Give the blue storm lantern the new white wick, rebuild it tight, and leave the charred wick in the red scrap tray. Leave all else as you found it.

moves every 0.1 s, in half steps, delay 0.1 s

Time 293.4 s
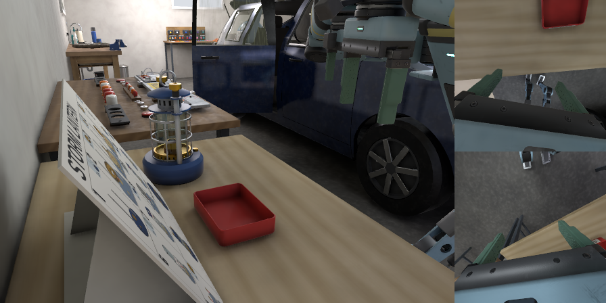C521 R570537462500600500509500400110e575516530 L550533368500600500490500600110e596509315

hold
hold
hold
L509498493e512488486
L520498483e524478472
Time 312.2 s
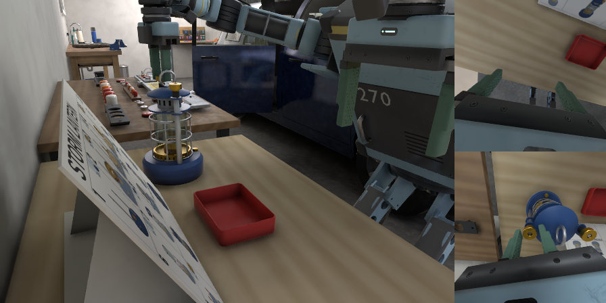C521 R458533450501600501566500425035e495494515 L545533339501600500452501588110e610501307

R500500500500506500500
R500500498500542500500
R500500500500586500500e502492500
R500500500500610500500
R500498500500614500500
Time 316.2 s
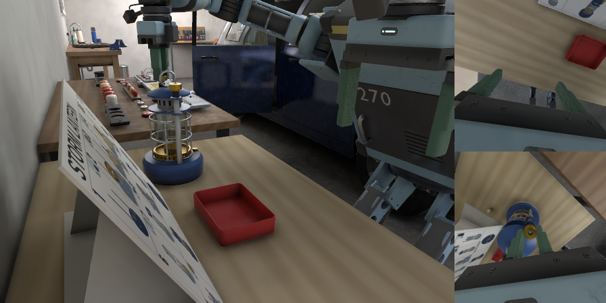C521 R458533450501600500516500599025e497486515 L545533340500600500452501588110e610501307

R500502500500386500500
R500502500500388500500e500500500
R500502500500388500500
R500502498500388498500
R500502498500388498500
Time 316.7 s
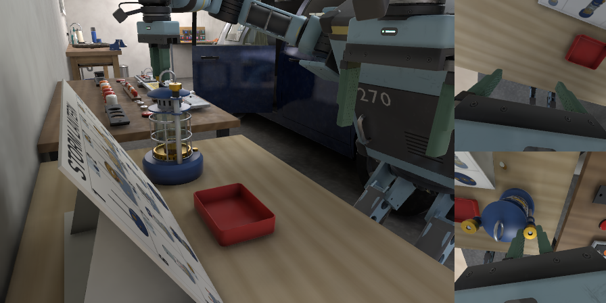C521 R458532450501600500423501564025e497487515 L545533339500600500452501588110e610501307

R500502500500386498500e495508497
R502502500500384498500
R502502500500384498500
R502502498500386498500
R502502498500386498500e498508498
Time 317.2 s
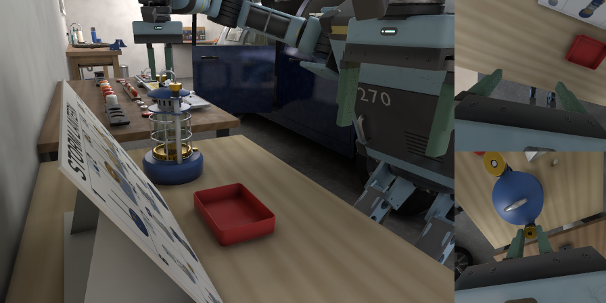C521 R458532450501600500406501465025e496490515 L545533340500600500452501588110e610501307

R502502498500386498500
R502502498500384498500
R502502500500384498500e498504498
R502502500500386498500
R502502498502386498500
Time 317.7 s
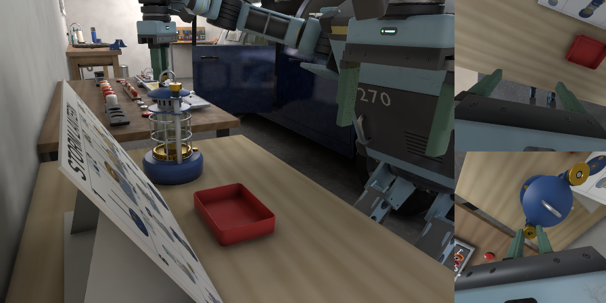C521 R458532450500600500485500401025e496492515 L545533340500600500452501588110e610501307

R502502498502384498500
R502502498500388498500
R502502500500422498500
hold
hold
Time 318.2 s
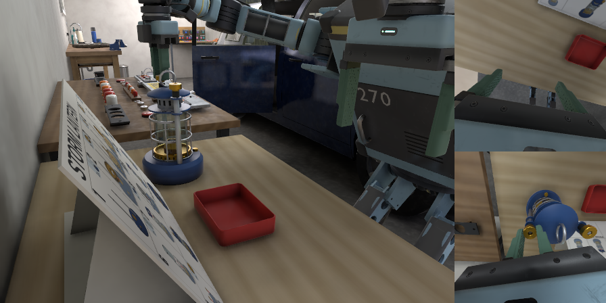C521 R458532450501600500565500424025e495494515 L545533339501600500452501588110e610501307

hold
R502502498502500498510
hold
R500500500500500500500
hold
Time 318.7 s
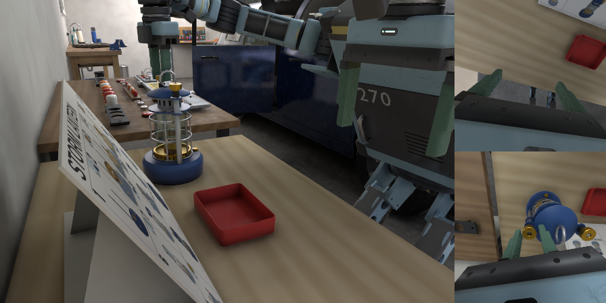C521 R458533450501600501566500425035e495494514 L545533339501600500452501588110e610501307

R500500500500518500500e502492500
R500500500500562500500
R500498500500600500500
R500500500500614500500
R500500500500616500500e502490500
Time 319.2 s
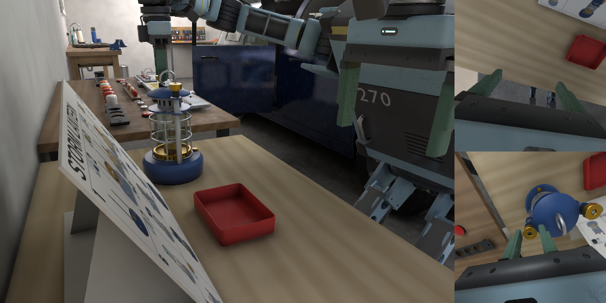C521 R458532450501600500521500402035e495493515 L545533339501600500452501588110e610501307

R500500500500616502500
R500498500500616502500
R500502500500616500500e504488501
R500500500500616500500
R500498500500616500500
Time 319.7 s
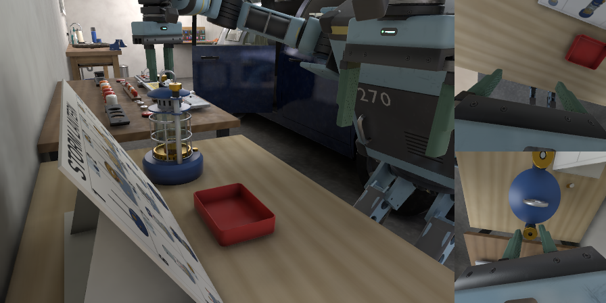C521 R458533450501600500424501435035e496491515 L545533340501600500452501588110e610501307

R500500500500616500500
R500500500500616500500e504488501
R500500500502616500500
R500500500502616500500
R500500500500616502500
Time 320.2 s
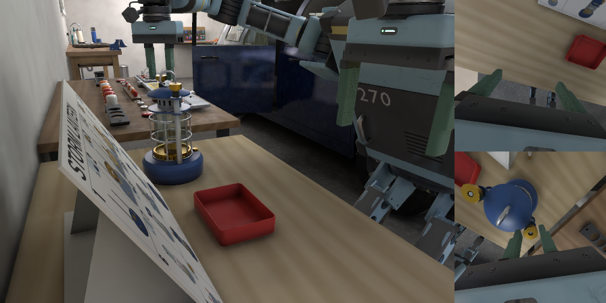C521 R458533450502600501406501535035e497488515 L545533340500600500452501588110e610501307

R498500500500616502500e506486503
R500500500500616500500
R500500500500616500500
R500500500500616502500
R500500500500616500500e506484499
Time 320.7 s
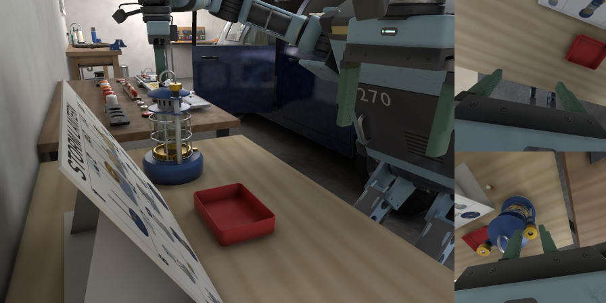C521 R458533450501600500486500599035e497486515 L545533339501600500452501588110e610501307

R500500500500616500500
R500498500502616500500
R500500500502598500465
R498500500500554500500
hold
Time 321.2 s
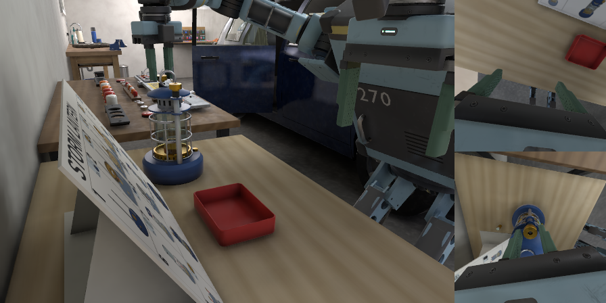C521 R458533450501600501573499568027e499482514 L545533339501600500452501588110e610501307

R500500500500502500500
R500500500500484500500
R500500500500442500500
R500500500500406500500e498506502
R500500500498392500500
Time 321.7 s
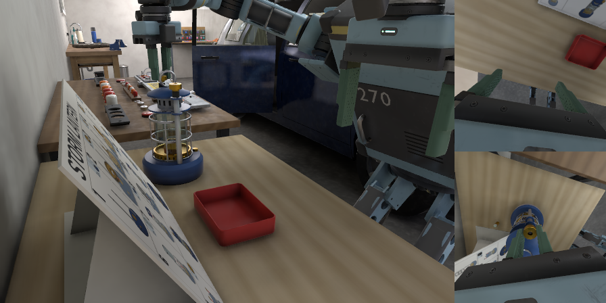C521 R458533450501600501554499584025e498483514 L545533339501600500452501588110e610501307

R500500500500390500500
R500500500500390500500
R500500500500390498500e498508500
R500500498500390498500
R500500500500390498500
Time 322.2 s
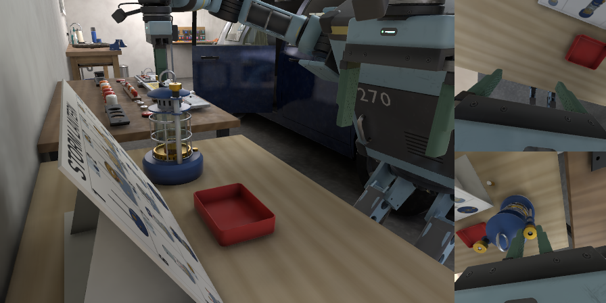C521 R458532450501600501457500590025e497486515 L545533339501600500452501588110e610501307

R500500500500390498500
R500500500500390498500e496508499
R502500498500390498500
R502500498500390498500
R502500498500390498500
